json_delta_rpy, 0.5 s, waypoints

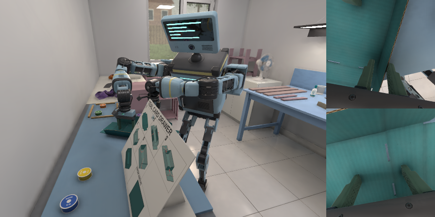R 544 -253 26, 0 0 -100, 31 -95 0, 80. L 428 -135 75, 0 -1 -100, -95 -31 0, 26. Base. Camera 1154 383 509, -79 -48 -38, -53 85 1

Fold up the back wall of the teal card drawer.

{"right": {"position": {"x": -2.8, "y": -1.2, "z": -13.9}, "rotation": {"roll": 0.1, "pitch": 0.9, "yaw": 0.5}}, "left": {"position": {"x": -5.6, "y": -3.2, "z": -26.6}, "rotation": {"roll": 0.1, "pitch": 0.1, "yaw": 0.0}, "grip": 0.13}, "base": {"forward": 0.0, "left": 0.1, "turn_left": 0.0}}
